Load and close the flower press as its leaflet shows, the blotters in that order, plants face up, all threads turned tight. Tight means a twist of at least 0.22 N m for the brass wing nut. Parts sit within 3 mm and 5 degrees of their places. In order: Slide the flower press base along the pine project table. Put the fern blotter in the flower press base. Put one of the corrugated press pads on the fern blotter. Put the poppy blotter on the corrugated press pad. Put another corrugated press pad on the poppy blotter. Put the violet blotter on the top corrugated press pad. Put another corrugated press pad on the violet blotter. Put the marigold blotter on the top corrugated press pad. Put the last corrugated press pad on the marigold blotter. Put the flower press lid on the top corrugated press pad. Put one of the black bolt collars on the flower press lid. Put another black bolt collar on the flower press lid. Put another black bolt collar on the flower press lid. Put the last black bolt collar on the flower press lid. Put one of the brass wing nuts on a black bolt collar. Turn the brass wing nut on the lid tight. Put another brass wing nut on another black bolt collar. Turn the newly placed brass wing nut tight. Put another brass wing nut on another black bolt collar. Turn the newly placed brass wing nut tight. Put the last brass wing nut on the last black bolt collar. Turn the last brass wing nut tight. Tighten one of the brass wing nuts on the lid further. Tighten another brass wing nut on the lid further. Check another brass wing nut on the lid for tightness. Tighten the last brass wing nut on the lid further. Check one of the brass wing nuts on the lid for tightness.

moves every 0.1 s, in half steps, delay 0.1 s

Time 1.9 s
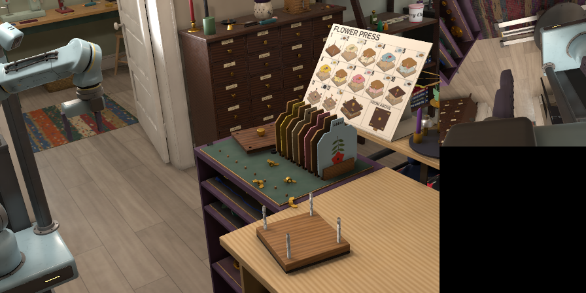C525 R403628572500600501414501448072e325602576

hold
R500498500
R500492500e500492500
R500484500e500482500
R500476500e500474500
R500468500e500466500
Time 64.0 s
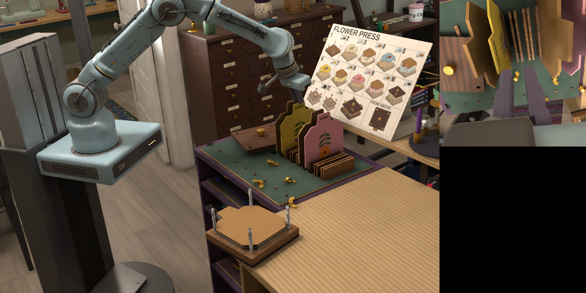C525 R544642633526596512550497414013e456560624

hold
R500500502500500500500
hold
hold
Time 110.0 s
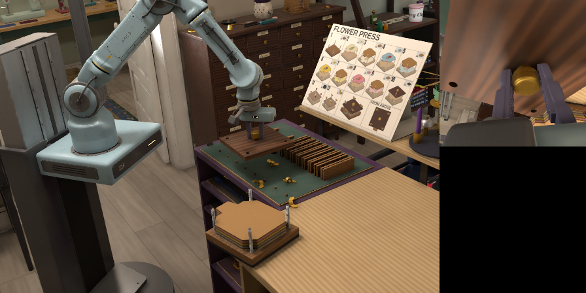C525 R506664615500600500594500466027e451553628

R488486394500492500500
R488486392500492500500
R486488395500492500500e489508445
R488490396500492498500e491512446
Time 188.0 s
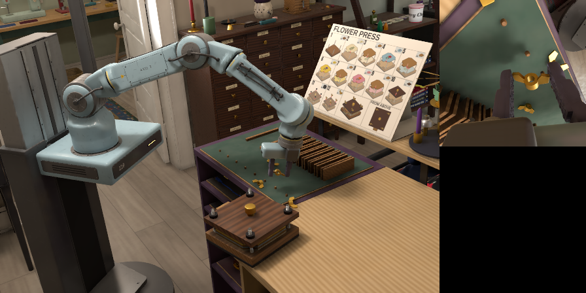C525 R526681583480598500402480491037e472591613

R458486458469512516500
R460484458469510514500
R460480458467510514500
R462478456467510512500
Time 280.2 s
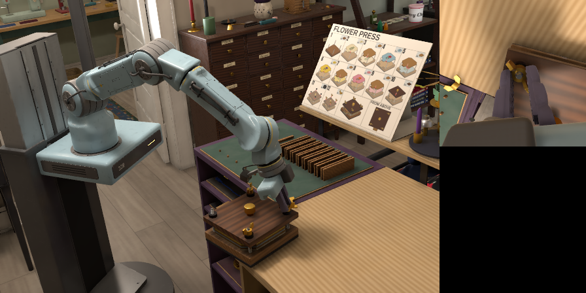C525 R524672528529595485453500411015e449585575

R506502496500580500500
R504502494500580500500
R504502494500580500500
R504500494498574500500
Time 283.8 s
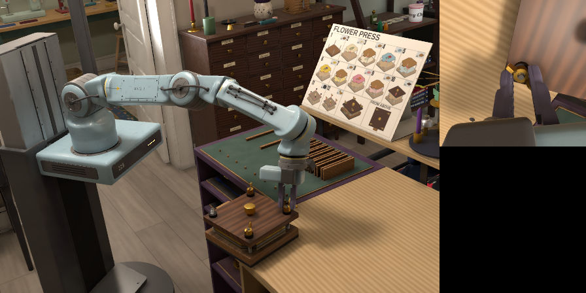C525 R525672525488595472408500540017e467612587

hold
hold
hold
hold
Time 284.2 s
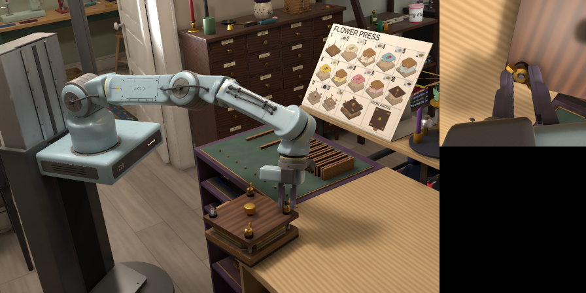C525 R525672525488595472408500540017e467612587

hold
hold
hold
hold
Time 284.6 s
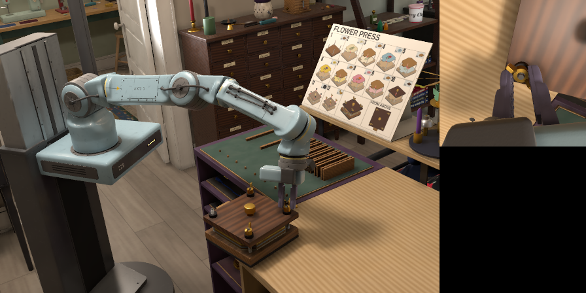C525 R525671525488595472408500540017e467612587

hold
hold
hold
hold
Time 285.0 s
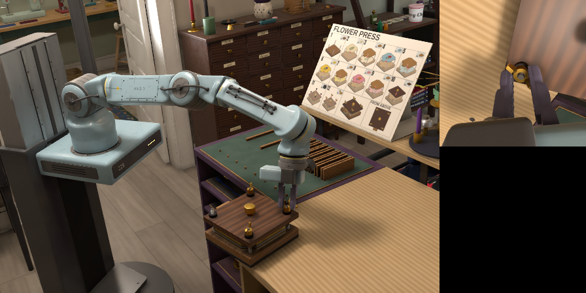C525 R525671525488595472408500540017e467612587

hold
hold
hold
hold
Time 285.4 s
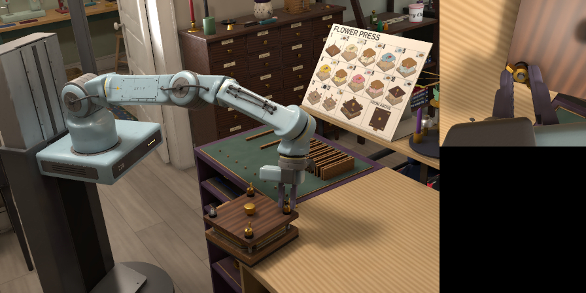C525 R525671525488595472408500540017e467612588

hold
hold
hold
hold
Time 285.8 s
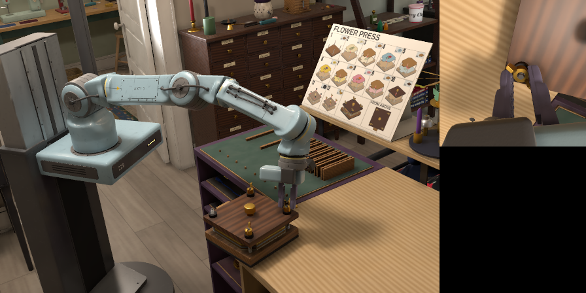C525 R525671525488595472408500540017e467612587

hold
hold
hold
hold
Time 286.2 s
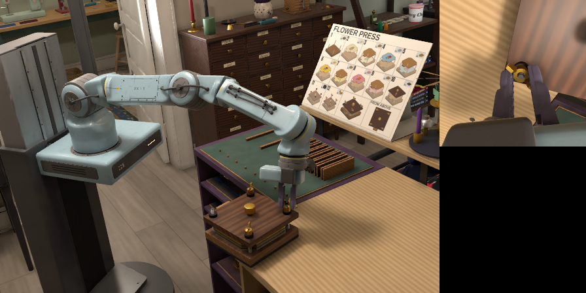C525 R525671525488595472408500540017e467612587

hold
hold
hold
R502502500500500500500
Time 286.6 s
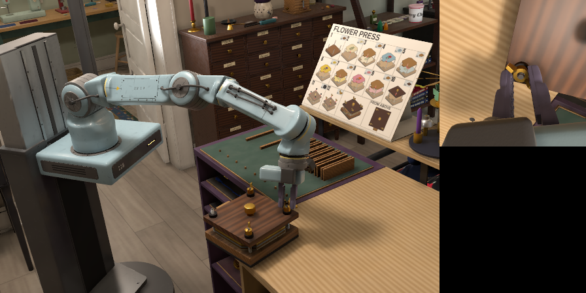C525 R525671525488595472408500540017e467612588

hold
hold
hold
R502502498498504500513
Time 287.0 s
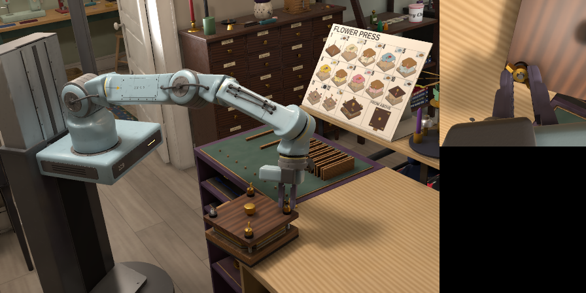C525 R525671525488595472408500538016e467611588

hold
hold
hold
hold
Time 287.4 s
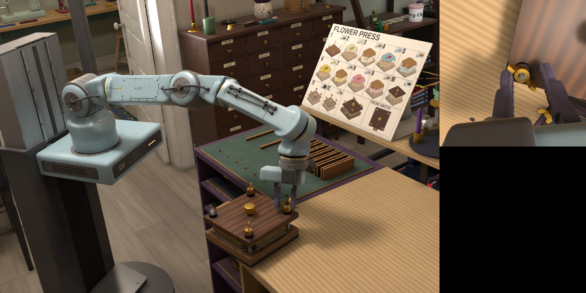C525 R525672525488595472408500540029e467612588

hold
R500490502500494500522
R502480502500490500500
R504470500
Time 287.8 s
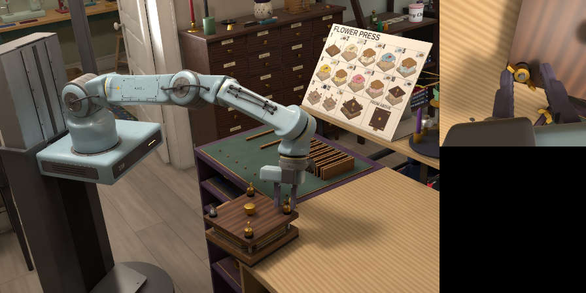C525 R525671525488595472408500538031e467610588

R504470500500496502500
R502482506504486504500
R503496518508470508500
R504508534515446515500
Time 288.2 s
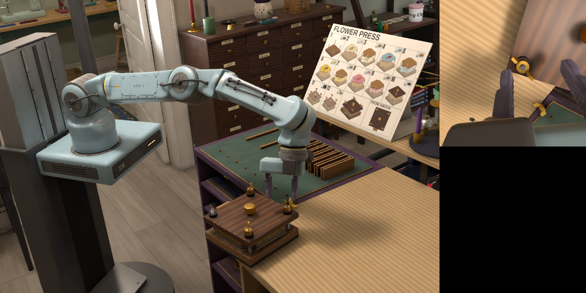C525 R526665525489595472405498532051e466607588

R507512550519424521500
R507514562523412523500
R510516568525406523500
R510520572525404519500
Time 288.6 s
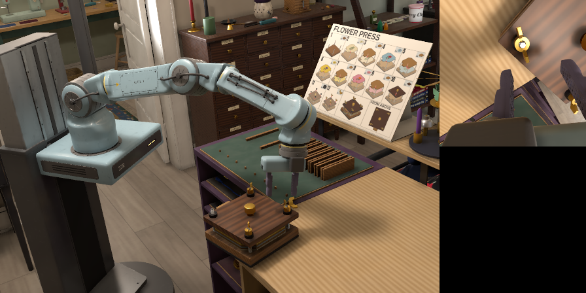C525 R527668535489597479404484478051e467602592

R510524580525400517500
R510528582525398515500
R510538584525398513500
R510548582524404509500
